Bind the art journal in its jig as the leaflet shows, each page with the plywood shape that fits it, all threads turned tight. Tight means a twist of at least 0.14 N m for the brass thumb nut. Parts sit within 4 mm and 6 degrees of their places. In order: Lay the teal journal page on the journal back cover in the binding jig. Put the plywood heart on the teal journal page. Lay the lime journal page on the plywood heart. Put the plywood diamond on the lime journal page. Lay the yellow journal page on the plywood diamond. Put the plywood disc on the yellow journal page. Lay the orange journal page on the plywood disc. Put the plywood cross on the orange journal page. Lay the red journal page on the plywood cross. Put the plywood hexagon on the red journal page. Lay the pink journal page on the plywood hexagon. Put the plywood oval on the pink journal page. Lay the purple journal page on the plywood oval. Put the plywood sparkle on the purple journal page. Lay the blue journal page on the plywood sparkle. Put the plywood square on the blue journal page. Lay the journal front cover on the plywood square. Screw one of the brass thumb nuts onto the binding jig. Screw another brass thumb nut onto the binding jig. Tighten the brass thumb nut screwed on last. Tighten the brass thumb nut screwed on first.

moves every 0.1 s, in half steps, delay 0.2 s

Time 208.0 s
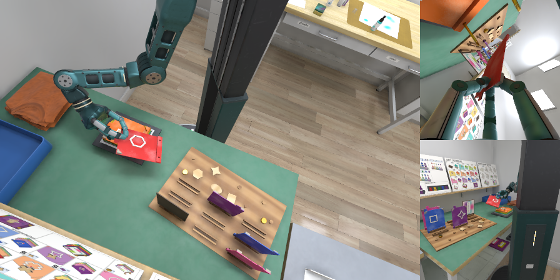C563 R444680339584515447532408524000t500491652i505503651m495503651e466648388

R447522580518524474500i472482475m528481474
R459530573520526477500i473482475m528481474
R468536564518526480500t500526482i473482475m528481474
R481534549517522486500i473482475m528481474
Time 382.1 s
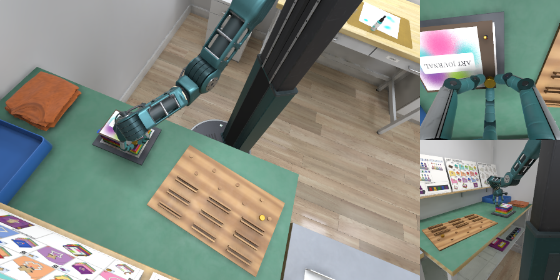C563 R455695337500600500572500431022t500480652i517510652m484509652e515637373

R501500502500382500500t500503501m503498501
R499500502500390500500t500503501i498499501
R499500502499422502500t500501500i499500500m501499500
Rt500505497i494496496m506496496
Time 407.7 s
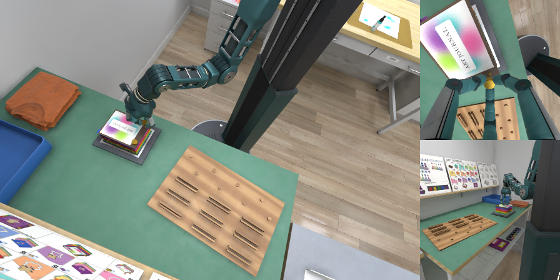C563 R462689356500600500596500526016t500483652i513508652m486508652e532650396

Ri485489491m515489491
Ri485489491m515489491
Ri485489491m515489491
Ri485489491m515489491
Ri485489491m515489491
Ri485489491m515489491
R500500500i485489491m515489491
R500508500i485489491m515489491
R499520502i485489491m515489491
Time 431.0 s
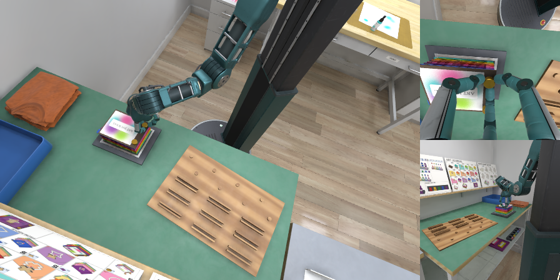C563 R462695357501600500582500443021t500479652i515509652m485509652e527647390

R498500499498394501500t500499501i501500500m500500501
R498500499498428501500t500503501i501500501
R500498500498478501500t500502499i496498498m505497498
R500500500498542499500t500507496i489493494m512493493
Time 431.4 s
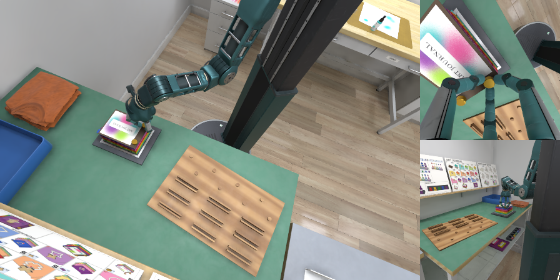C563 R462695357500600501599499517021t500479652i516509652m485509653e532650396

R500502500500592500500t500510495i485491492m516491491
R498500499500614500500i488493493m514492492
R498498499502618501500i487492493
R500498500502618501500m514491492
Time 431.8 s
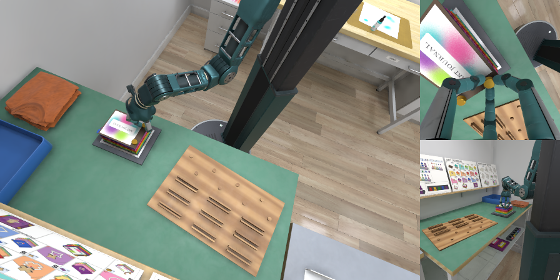C563 R462695357501600500598499482016t500481651i513508651m487508652e530649392

R500498500502606501500
R499498502500572500500i488492493
R499498502500536500500
R499498502500512500500
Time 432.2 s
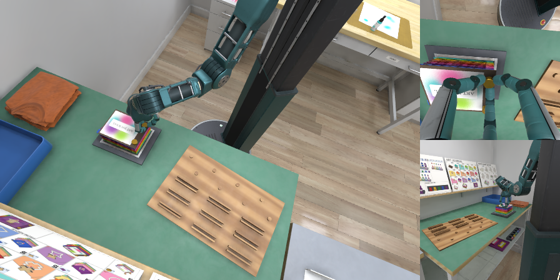C563 R462695356500600500557500418016t500481651i513508651m487508652e522644384

hold
hold
Rt500506497i492495496m509494495
R501498502500490500500t500501499i498499499m502498499
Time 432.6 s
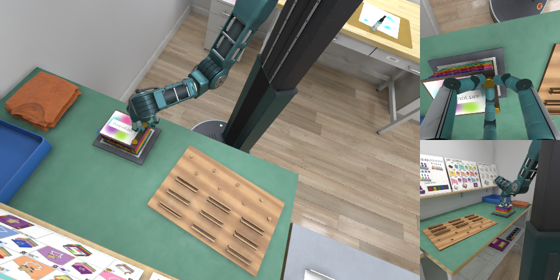C563 R462695356500600500549500413016t500482651i513508651m487508652e521643384

R501500502500452500500t500499500i501500500m499500500
R502500501500412500500t500499500m499501500
R502500501500388500500t500498500i501501500m499501500
R499498502500382500500t500500501i499499500m502499499
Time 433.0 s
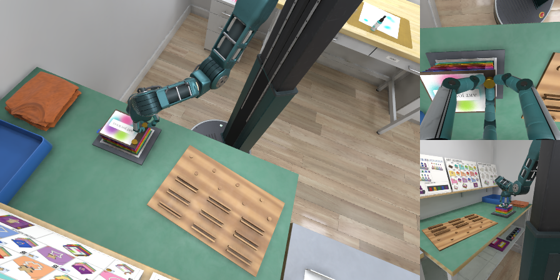C563 R462695356500600500573500432020t500480651i515509652m485509652e525646387

R499500502500382500500t500505499i493496497m509495496
R498500499498390501500t500510496i487492493m515491492
R498500499498422501500t500511495i485492492m516491491
hold
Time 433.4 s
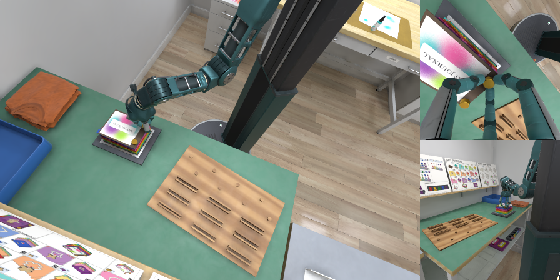C563 R462695357501600501600499508017t500481651i514508651m487508652e532650395

R500500500499530502500t500507497i488493494m512493494
R501500498500584500500t500506498i490494495m511494495
R499500498500612500500i491495496m510494495
R498500499500618500500t500507496i490494494m511494493
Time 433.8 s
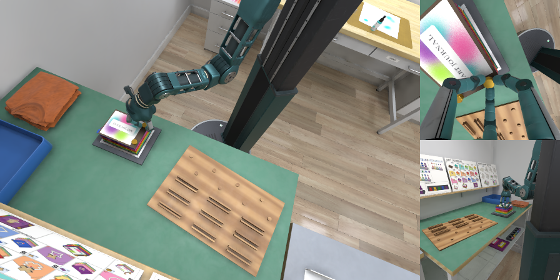C563 R462695357500600500600500496017t500481651i513508651m487508652e531649395

R498500499500618500500t500509496i488493493m513493493
R499500502502612501500t500507497i490494495m510494495
R499498502502580501500t500502500i497498499m504498499
Rt500499500i501500500m499500500
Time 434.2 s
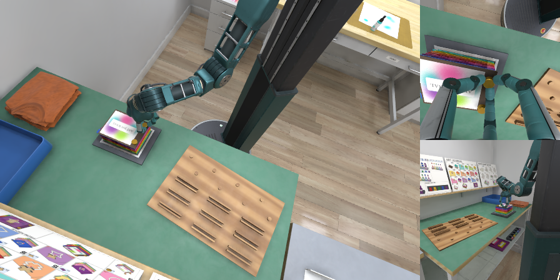C563 R462695356500600499565500424016t500481651i513508651m487508652e523645386

R499500502501470498500t500498500i501501500
R501500502501416498500t500498500i501501500m499501500
R501500502500388500500t500497500i502501500m498501500
R502500501500382500500t500501501m499500500
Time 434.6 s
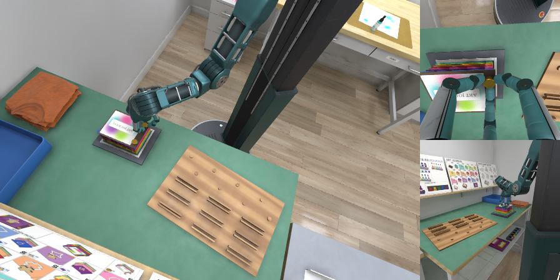C563 R462695356501600500573500432021t500479652i515509652m485509652e524646387

R500500500500380500500t500503501
R498500499498388501500
R498500499498420501500t500502499i498499499m502499499
Rt500506497i492495497m509495496
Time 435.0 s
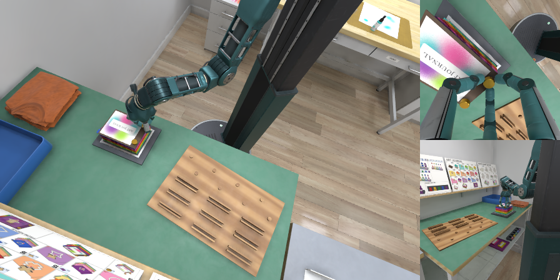C563 R462695357501600501600499507022t500480653i517510652m484509652e532650395

R501500498498530501500t500511494i486492493m515491492
R502500499500584500500
R501500498500612500500t500508496i490494495m511493494
R500498500500618500500t500510496i489494494m512493493
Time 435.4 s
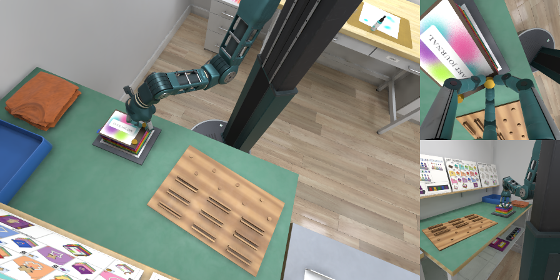C563 R462695357501600500600499496016t500482651i514508651m487508651e531649395

R500498500502620501500t500511495i487492493m514492492
R500498500502612501500t500508497i490494495m511493494
R500498500502580501500t500503499i497498499m504498499
Rt500499500i501500500m499500500
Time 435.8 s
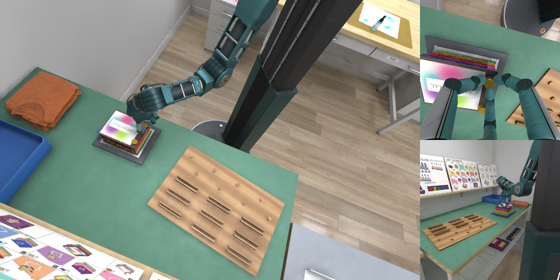C563 R462695356500600500565500424016t500482651i514508651m486508651e523645386

R500498500501470498500t500499500i501501500
R502500501501414498500t500498499i501501499m499501499
R501500502500386500500
R501500502499382502500t500499501i502501501m501499501
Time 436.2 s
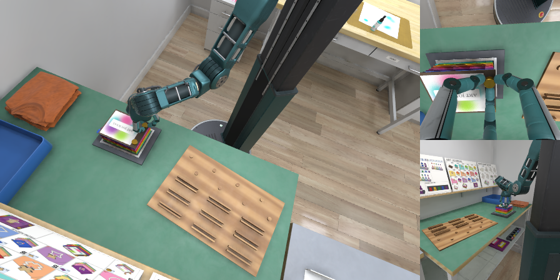C563 R462695356501600500573499432021t500480652i516509651m485509652e524646387

R500500500498382501500t500502500i499499500m503499499
R500500500498388501500t500507498i492495497m509495496
R498500499499422502500t500512495i485492493m514492492
R498500499499466502500t500511495i487492493m514492492
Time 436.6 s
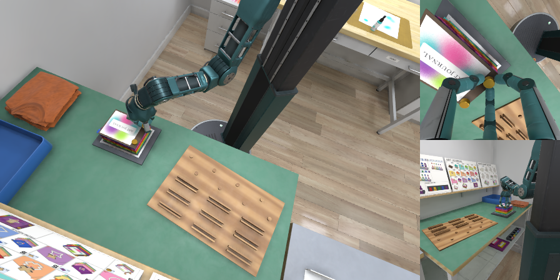C563 R462695357501600500600499508018t500481652i515509651m486508651e532650395

R498498499498530499500t500508496i490494495m511494494
R500498500498584499500t500506497i492496496m509495495
R500500500500612500500
R500500500502618501500t500508497i491495496m510494495
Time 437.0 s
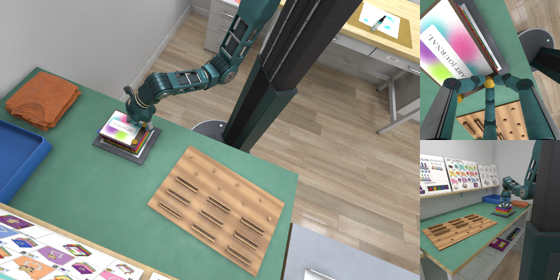C563 R462695357501600500600499496017t500481651i514508651m487508651e531649395

R500498500502618501500t500509496i489494494m512493493
R500498500502610501500t500507497i491495496m510494495
R499498502500578500500t500502499i497498499m503498499
Rt500499500i501500500m499500500
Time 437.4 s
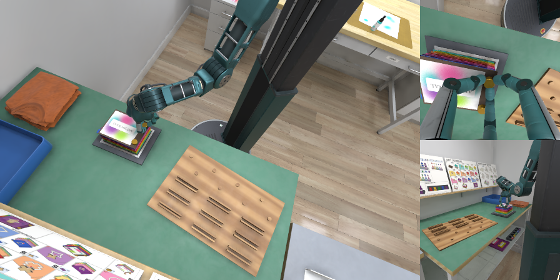C563 R462695356500600500565500424017t500482651i514508651m487508651e523645386

R501500502500470500500t500498500i501501500
R502500501500416500500t500498500i501501500m499501500
R502500501500388500500
R499500502500382500500t500498501i500500501m499501501
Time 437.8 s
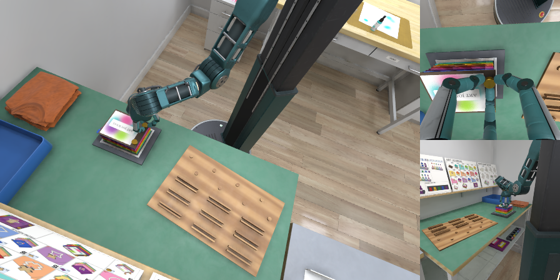C563 R462695356500600500573500432021t500479652i515509651m485509652e525646387

R500500500500382500500t500501500i499499500m502499499
R498500499499386502500t500506498i493496497m508495496
R498498499497420503500t500511495i487492492m514492492
Rt500511495i486492492m514492492
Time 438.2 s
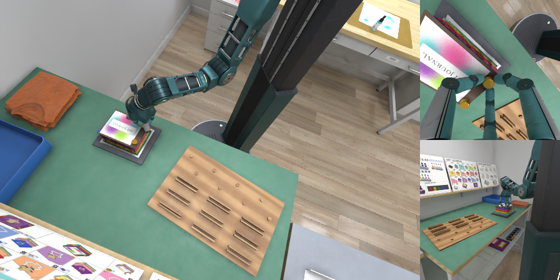C563 R462695357501600501600499507019t500480651i515508651m486508651e532650395

R498498499498530501500
R500498500500584500500
R499498498500612500500
R498498499500618500500
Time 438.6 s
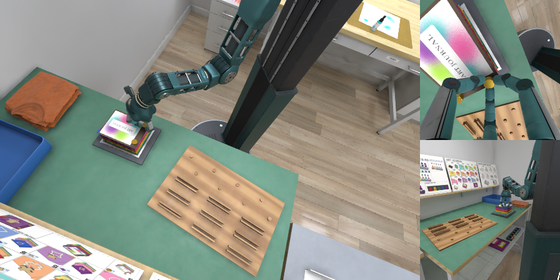C563 R462695357500600500600500496016t500481651i513508651m487508651e532650395

R498498499500618500500
R500498500502610501500
R499498502502578501500
R499498502502542499500
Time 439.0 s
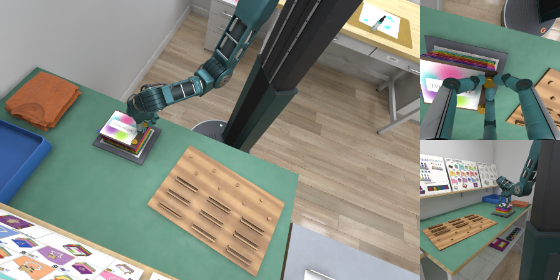C563 R462695356500600499565500424016t500481651i513508651m487508651e523645386

R499498502501516498500
hold
R501498502
R501498502500500500500
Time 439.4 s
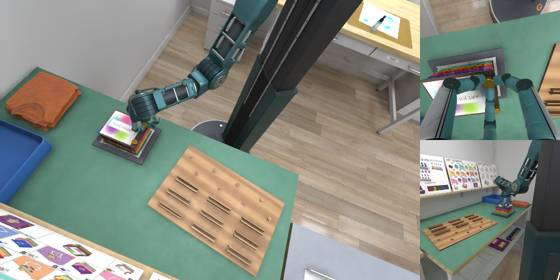C563 R462695356500600500549500413016t500482651i513508651m487508651e521643384

hold
Rt500507497i490495495m511494495
R501498502500498500500t500502499i497498498m504498498
R501498502500490500500t500499500i501500500m499500500
R501498502500452500500t500499500
R502500501498410499500t500499500i501500500m499500500
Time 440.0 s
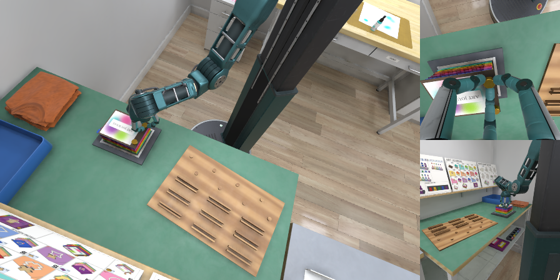C563 R462695356500600500549500413018t500481651i514508651m486508651e521643384

R502500501498388499500
R499500502500384500500
R500500500499382502500t500504499i494496497m507496497
R500500500498388501500t500509497i488493494m513492494
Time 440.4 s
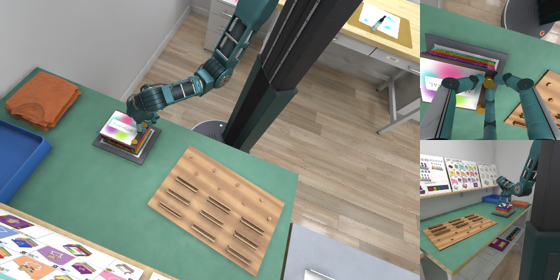C563 R462695357501600500591499458021t500480651i515509651m485509652e529648391

R498500499498420501500t500511496i486492493m514492493
hold
R498500499499530502500
R500500500500584500500
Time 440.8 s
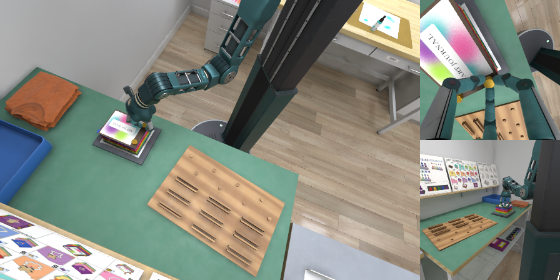C563 R462695357500600501597499522016t500482651i514508651m487508651e533650397

R499500498500612500500
R499500498500618500500i488493493
R498500499500618500500
R500500500502612501500t500507497i491494495m509495495
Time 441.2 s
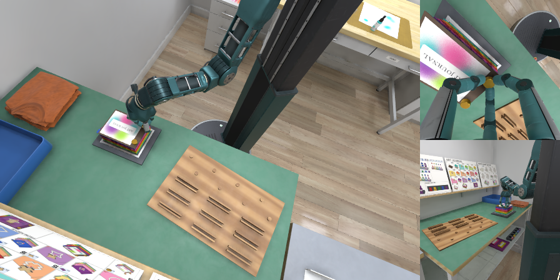C563 R462695357500600500594500466016t500482651i513508651m487508651e528648390

R499498502502580501500t500502499i497498498m503498498
Rt500499500i501500500m499500500
R499500502501470498500t500499500i501501500
R502500501501416498500t500498500i501501500m499501500
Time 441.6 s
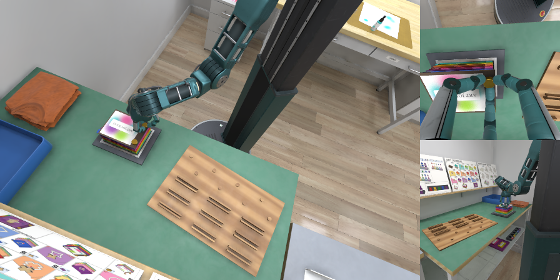C563 R462695356499600500553500415018t500481651i514508651m486508651e522644384

R501500502500388500500
R501500502500382500500t500501500m501500500
R500500500500382500500t500506498i493496497m508496497
R500500500498388501500t500510496i488493494m514492493
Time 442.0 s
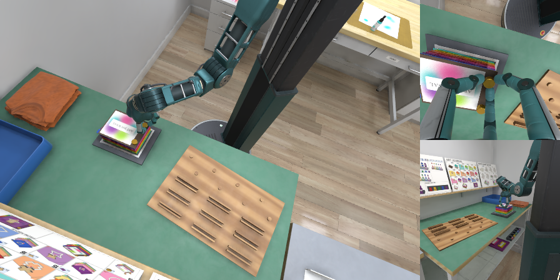C563 R462695357500600500591500458022t500479651i516509651m484509652e529648391

R498500499498420501500t500511495i487492493m515492492
hold
R498498499499530502500m513493493
R500500500498584499500
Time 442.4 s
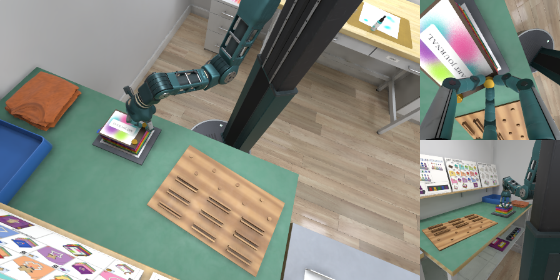C563 R462695357500600501598499522017t500482651i514508650m487508651e533650397

R499500498500612500500
R498500499500618500500
R498498499502618501500
R499498502502612501500t500508497i491494495m509495495
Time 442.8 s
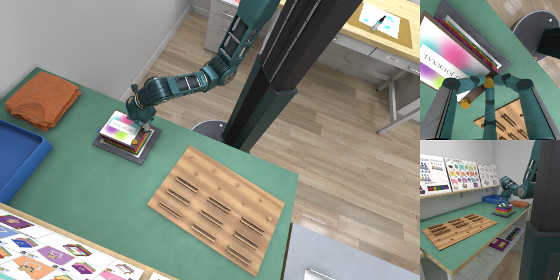C563 R462695356501600500594499466016t500481651i514508650m487507651e528648390

R499498502502580501500t500503499i497498498m503498498
Rt500499500i501500500m500500499
R499500502501470498500i501501500m499500500
R501500502499414498500t500499500
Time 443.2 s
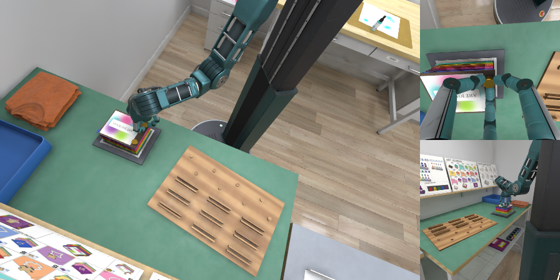C563 R462695356499600500552500415018t500481651i514508651m486508651e521644384

R501500502498386499500
R502500501499382502500t500500501i503502502m498501501
R500500500499382502500t500502501
R500500500499388502500t500503501
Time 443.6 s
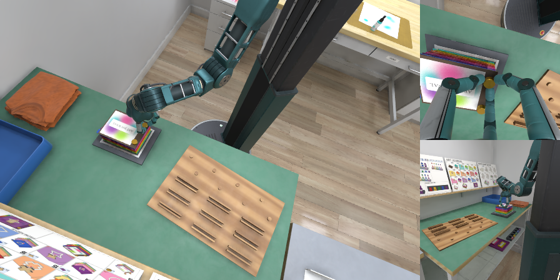C563 R462695357501600500591499458021t500480651i515509651m485509652e529648391

R498498499498420501500t500501499i498499499m502499499
Rt500505497i491495496m509495496
R501500498498530499500t500510494i485491492m514492492
R502502499500584500500t500509496i488493494m513492493
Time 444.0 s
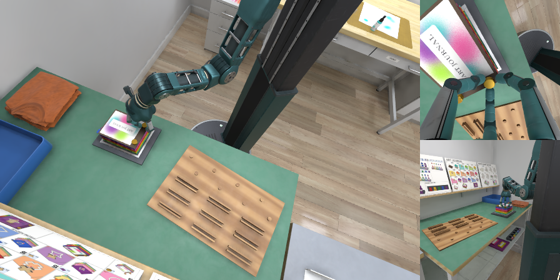C563 R462695357500600500598500522021t500481652i517510652m484509652e532650397

R501500498500612500500t500508497i491495496m510494495
R501500498500618500500t500509496i490494495m512493494
R500500500502618501500t500510496i488493494m513492493
R500500500502612501500t500508497i490494495m511494495
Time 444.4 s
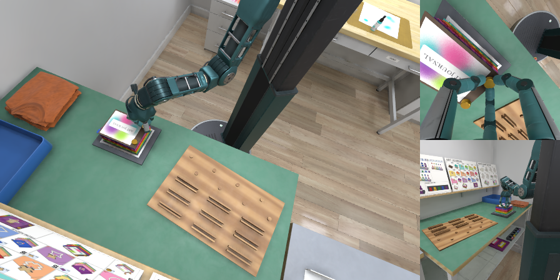C563 R462695357501600499594499466017t500482651i514508651m486508651e528648390

R500498500502580501500t500503499i497498498m504498498
Rt500499500i501500500m499500500
R500500500501470498500t500498500i501501500m499501500
R502500501501416498500t500498500i501501500m499501500
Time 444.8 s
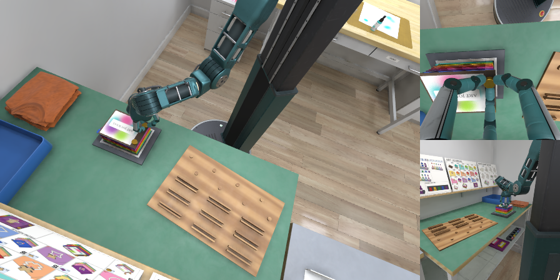C563 R462695357500600500553500415018t500482651i514508651m486508652e521644384

R502500501500388500500
R501500502499382502500t500498501i500500501m501499501
R499500502498382501500i498499501m502499501
R498500499498390501500
